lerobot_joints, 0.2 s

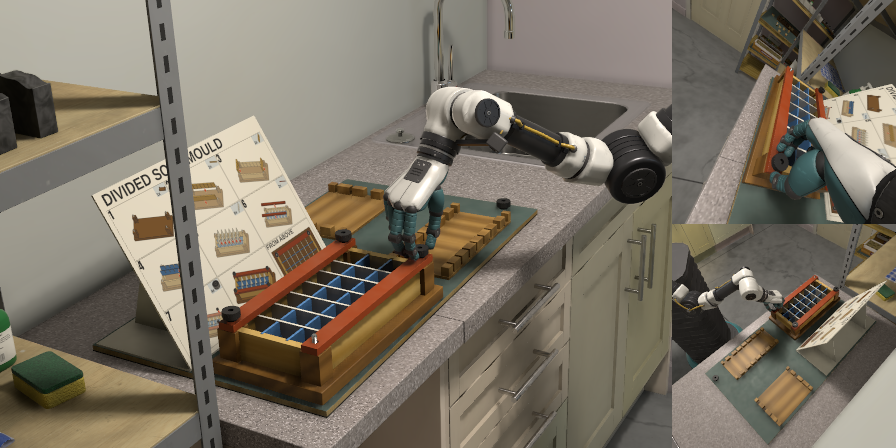R joints 32 21 89 34 -87 -21, 572 -322 111, 0 -2 -100, 91 41 -1, 30, tips 16 24 124, 24 70 125, 7 69 125, -10 40 66, -21 39 59. Torso joints 451. Base. Camera 1198 1099 815, -30 -87 -39, -94 35 -6
{"j1.pos": 32.5, "j2.pos": 20.7, "j3.pos": 88.8, "j4.pos": 34.2, "j5.pos": -87.2, "j6.pos": -21.5, "grip.pos": 32, "thumb_x.pos": 15.6, "thumb_y.pos": 24.1, "thumb_z.pos": 124.5, "index_x.pos": 23.7, "index_y.pos": 69.6, "index_z.pos": 125.2, "middle_x.pos": 6.7, "middle_y.pos": 69.4, "middle_z.pos": 125.2, "ring_x.pos": -9.5, "ring_y.pos": 39.9, "ring_z.pos": 65.8, "little_x.pos": -21.5, "little_y.pos": 39.0, "little_z.pos": 59.4, "t1.pos": 451.1, "forward.pos": 0.0, "left.pos": 0.0, "turn_left.pos": 0.0}

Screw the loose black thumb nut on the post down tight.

{"j1.pos": 40.6, "j2.pos": 23.4, "j3.pos": 76.0, "j4.pos": 50.3, "j5.pos": -94.9, "j6.pos": -49.2, "grip.pos": 32, "thumb_x.pos": 15.4, "thumb_y.pos": 24.2, "thumb_z.pos": 124.5, "index_x.pos": 23.6, "index_y.pos": 69.3, "index_z.pos": 125.2, "middle_x.pos": 6.7, "middle_y.pos": 69.3, "middle_z.pos": 125.2, "ring_x.pos": -9.6, "ring_y.pos": 40.3, "ring_z.pos": 65.5, "little_x.pos": -21.3, "little_y.pos": 39.0, "little_z.pos": 59.3, "t1.pos": 451.1, "forward.pos": 0.0, "left.pos": 0.0, "turn_left.pos": 0.0}
